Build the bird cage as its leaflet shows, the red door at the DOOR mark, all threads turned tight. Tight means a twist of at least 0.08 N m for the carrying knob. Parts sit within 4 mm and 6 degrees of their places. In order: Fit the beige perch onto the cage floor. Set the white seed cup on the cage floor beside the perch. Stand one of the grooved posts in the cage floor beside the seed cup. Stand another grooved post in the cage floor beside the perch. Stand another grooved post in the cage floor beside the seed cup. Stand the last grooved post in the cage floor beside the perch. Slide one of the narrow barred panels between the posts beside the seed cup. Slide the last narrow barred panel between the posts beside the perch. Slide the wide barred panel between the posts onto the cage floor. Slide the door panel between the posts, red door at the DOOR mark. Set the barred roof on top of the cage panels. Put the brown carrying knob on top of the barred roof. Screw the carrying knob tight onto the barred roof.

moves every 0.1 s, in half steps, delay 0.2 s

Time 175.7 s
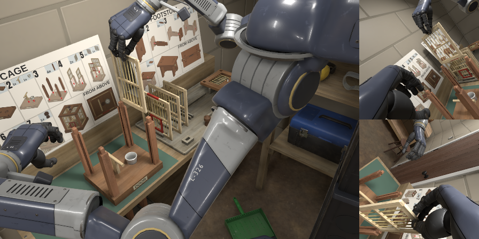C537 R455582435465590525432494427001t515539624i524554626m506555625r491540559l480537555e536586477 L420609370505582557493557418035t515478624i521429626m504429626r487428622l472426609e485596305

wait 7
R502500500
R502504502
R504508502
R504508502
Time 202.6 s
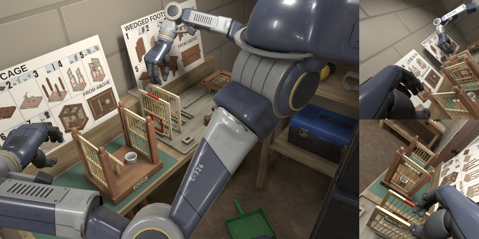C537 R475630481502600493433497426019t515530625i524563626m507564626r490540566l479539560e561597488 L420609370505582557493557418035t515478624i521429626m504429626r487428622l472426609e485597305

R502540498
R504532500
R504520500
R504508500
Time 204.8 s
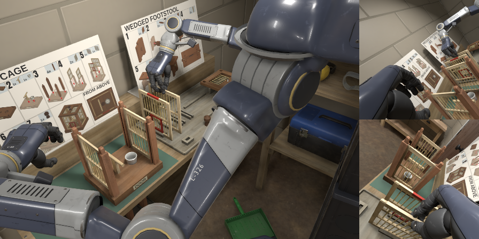C537 R475640481503600493433497426001t514536625i523551626m506552624r490540560l479540555e561601485 L420609370505582557493557418035t515478624i521429626m504429626r487428622l472426609e485597305

Ri499495498
Rr500501499
Rl501499501
Ri499494498
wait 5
R502482500
R502462500
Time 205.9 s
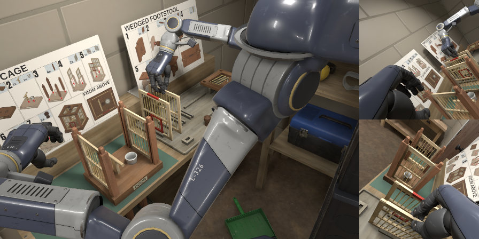C537 R475640481503600493433497426001t515537625i524552626m506553625r491541559l480537555e561601485 L420609370505582557493557418035t515478624i521429626m504429626r487428622l472426609e485597305

R502436500
R504414500e489466521
R504396500e487456527
R502386498e479452526
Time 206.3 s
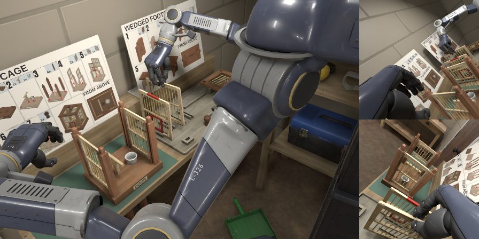C537 R475630481503600493433497426001t514537624i524552626m506554625r491541559l480537555e561599487 L420609370505582557493557418035t515478624i521429626m504429626r487428622l472426609e485597305

R502382498e475448523
R502380498e473440521
R502380500
R500384498500502500500
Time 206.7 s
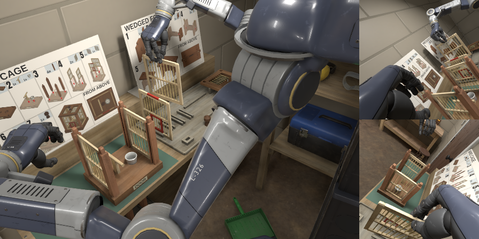C537 R475605481502600494433497426001t514537624i524552626m506554625r491541559l480537555e557589493 L420609370505582557493557418035t515478624i521429626m504429626r487428622l472426609e485597305

R490392485500514500500
R475404469500528500500
R461440453500542500500e476470495
R451478442500552502500e481490492
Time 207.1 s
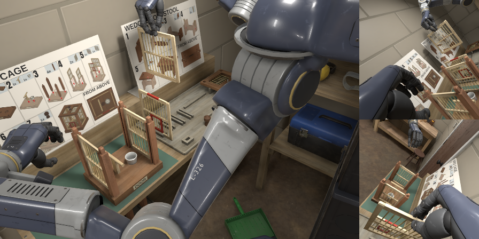C537 R473580479502600494428497431001t514537624i524552626m506554625r491541559l480537555e551575496 L420609370505582557493557418035t515478624i521429626m504429626r487428622l472426609e485596305

R447498439500556502500
R447500439498556502500
R447500439498556502500
R447502439500558502500
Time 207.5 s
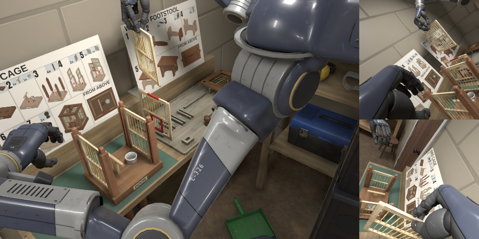C537 R461575467499600493407497463001t514537624i524552626m506554625r491541559l480537555e546572494 L420609370505582557493557418035t515478624i521429626m504429626r487428622l472426609e485597305

R449502440500558502500
R449500440500556502500
R447500439500556502500
R447502439500558502500e439462434
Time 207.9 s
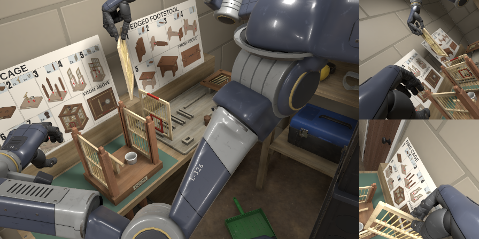C537 R448576453495600494400496506001t514537624i524552626m506554625r491541559l480537555e537569487 L420609370505582557493557418035t515478624i521429626m504429626r487428622l472426609e485596305

R449502440500558502500
R449500440500556502500
R454500444500550502500
R461502453500542502500
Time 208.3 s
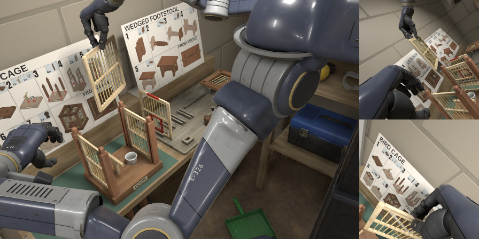C537 R435576440493600497412495547001t514537624i524552626m506554625r491541559l480537555e523562473 L420609370505582557493557418035t515478624i521429626m504429626r487428622l472426609e485596305

R477514471500530500500
R491522487500516500500
R500516498
hold
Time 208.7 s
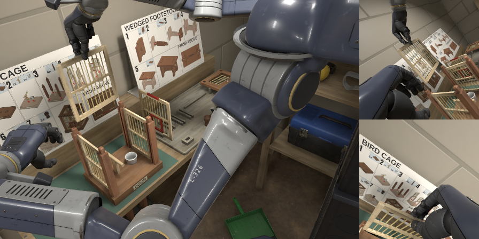C537 R427579431492600499428495569001t514537624i524552626m506554625r491541559l480537555e515556454 L419609370505582557493557418035t515478624i521429626m504429626r487428622l472426609e485596305

R504500502500500502500
hold
hold
hold
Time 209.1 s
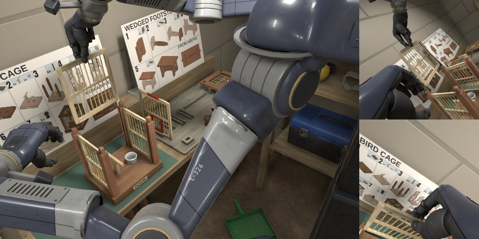C537 R427580431491600499429495570001t514537624i524552626m506554625r491541559l480537555e514557452 L420609371505582557493557418035t515478624i521429626m504429626r487428622l472426609e485596305

hold
hold
hold
hold
hold
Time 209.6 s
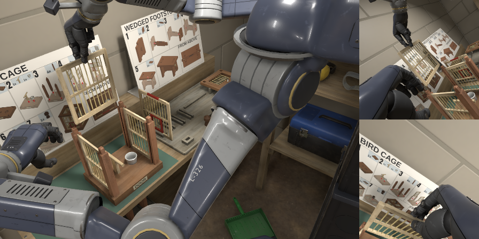C537 R427580431491600499429494570001t514537624i524552626m506554625r491541559l480537555e514557452 L420609370505582557493557418035t515478624i521429626m504429626r487428622l472426609e485596305

R506498501
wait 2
R504498502
hold
R504500500502502500500
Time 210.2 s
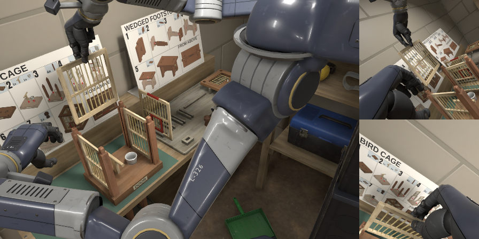C537 R427580431491600499429494570001t514537624i524552626m506554625r491541559l480537555e514557453 L420609370505582557493557418035t515478624i521429626m504429626r487428622l472426609e485596305

R504504500504506502500
R504506498505508505500
R504508498505508505500
R504506500506506503500
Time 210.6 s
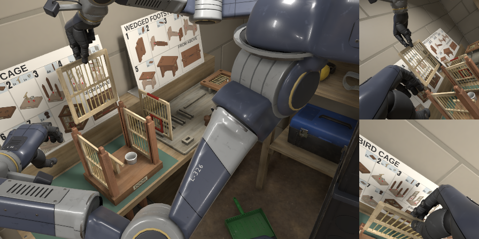C537 R427581431490600501431492572001t514537624i524552626m506554625r491541559l480537555e514557452 L420609370505582557493557418035t515478624i521429626m504429626r487428622l472426609e485596305

R504502500
hold
hold
hold
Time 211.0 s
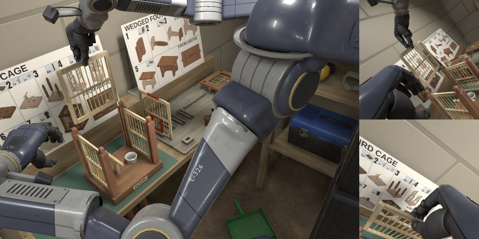C537 R427582431489599505434489574001t514537624i524552626m506554625r491541559l480537555e514558451 L420609370505582557493557418035t515478624i521429626m504429626r487428622l472426609e485596305

hold
hold
hold
hold
hold
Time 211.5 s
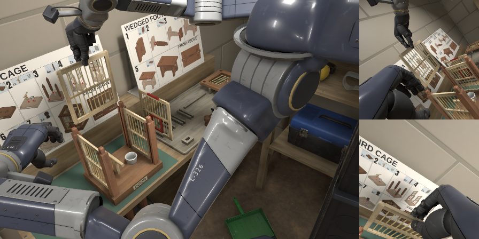C537 R427582431489599505434489574001t514537624i524552626m506554625r491541559l480537555e514558451 L420609370505582557493557418035t515478624i521429626m504429626r487428622l472426609e485596305

R504500500
R506504503
R506506503
R504508502
R504510500
R504510500
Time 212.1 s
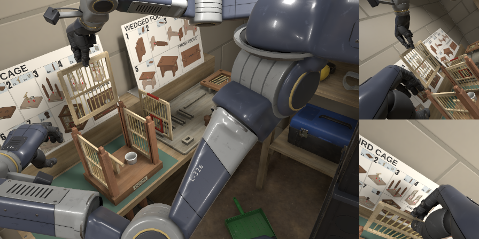C537 R427583431489599505434489574001t514537624i524552626m506554625r491541559l480537555e514558451 L420609370505582557493557418035t515478624i521429626m504429626r487428622l472426609e485596305

R504508500
R506510501
R506510501
R504510500
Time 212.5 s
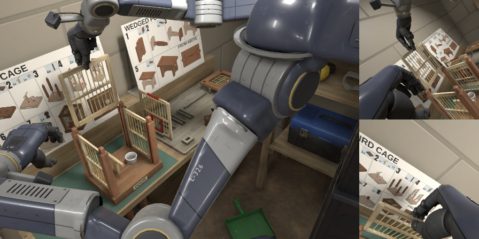C537 R427585431489599505434489574001t514537624i524552626m506554625r491541559l480537555e514560451 L420609370505582557493557418035t515478624i521429626m504429626r487428622l472426609e485596305

R504508500
R504510500
R504510500
R504510500e500500500
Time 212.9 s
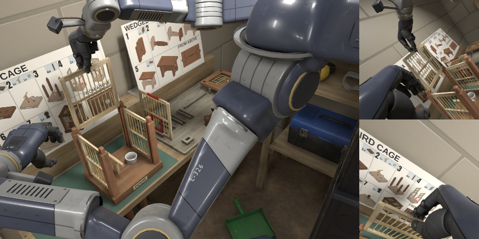C537 R427588431489599505434489574001t514537624i524552626m506554625r491541559l480537555e515561452 L420609370505582557493557418035t515478624i521429626m504429626r487428622l472426609e485596305

R504510502e500498502
R504508502
R504506500
hold
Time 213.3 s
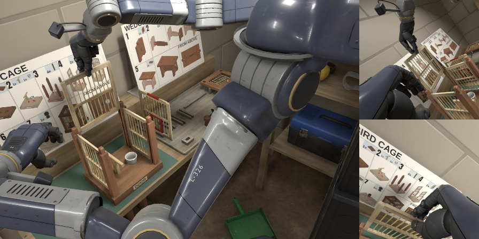C537 R427591431489599505434489574001t514537624i524552626m506554625r491541559l480537555e515562452 L420609370505582557493557418035t515478624i521429626m504429626r487428622l472426609e485597305

R504500500
hold
hold
hold
R504508502
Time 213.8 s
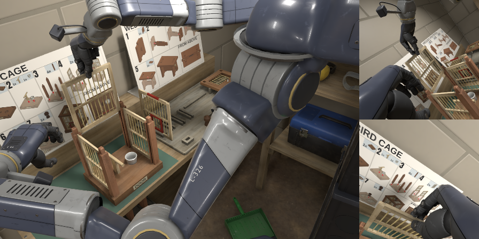C537 R427592431489599505434489574001t514537624i524552626m506554625r491541559l480537555e515563452 L420609370505582557493557418035t515478624i521429626m504429626r487428622l472426609e485597305

R504522500
R504540500
R504552500
R504566500
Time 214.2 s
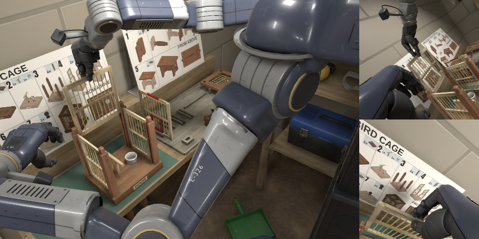C537 R427595431489599505434489574001t514537624i524552626m506554625r491541559l480537555e515564452 L420609370505582557493557418035t515478624i521429626m504429626r487428622l472426609e485597305

R504576500
R504580500
R504578500e507530493
R504576500e507526491
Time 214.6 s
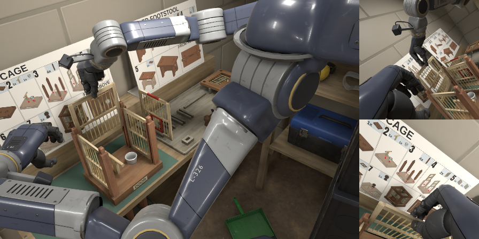C537 R427611431489599505434489574001t514537624i524552626m506554625r491541559l480537555e517572452 L420609370505582557493557418035t515478624i521429626m504429626r487428622l472426609e485597305

R504570500e507526489
R504558500500502502500e506522487
R504544500
R504528500
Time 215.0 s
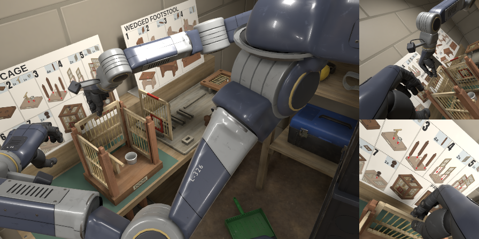C537 R427628431489599505434489574001t514537624i524552626m506554625r491541559l480537555e518578451 L420609370505582557493557418035t515478624i521429626m504429626r487428622l472426609e485596305

R504518500
hold
R504500500
hold
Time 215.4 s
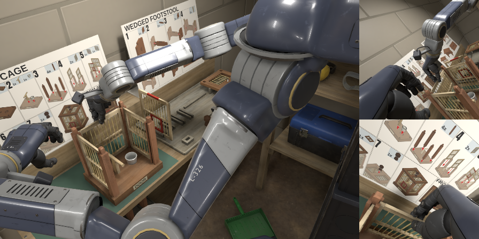C537 R427634431488599505434489575001t514537624i524552626m506554625r491541559l480537555e519581449 L420609370505582557493557418035t515478624i521429626m504429626r487428622l472426609e485597305

hold
Rt502510497i499497499m500496499
Rt501500500i500501500m500499500
Rt500499500i500502501m500502500
Rt500498500i501506502m500503500
Rt500497499i501508501m500504499
Rt501493499i499510499m500507499r500500502l500500501
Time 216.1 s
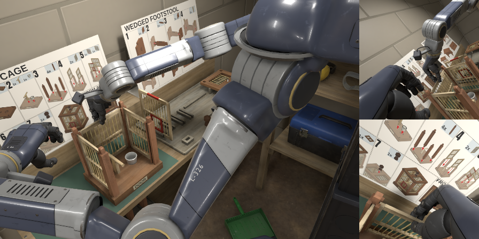C537 R427634431488599505434489575004t514535625i524553627m507555626r491541559l480537555e519581449 L420609370505582557493557418035t515478624i521429626m504429626r487428622l472426609e485596305

Rt501495500i499510500m500506500l499501503
Rt501498500i499506498
Rr499500502l500501501
Ri500499499l500501501
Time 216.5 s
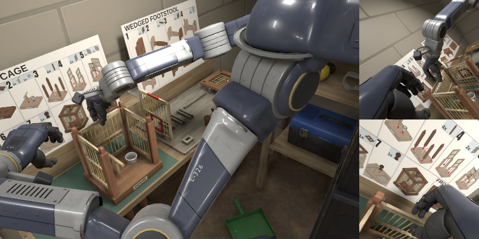C537 R427634431488599505434489575018t515530624i523563627m507562625r491541560l479537557e519581449 L420609370505582557493557418035t515478624i521429626m504429626r487428622l472426609e485596305

R504492500r500500502
R506482501r500500502
R508468501r500500502l500501501
R508456501r500500502
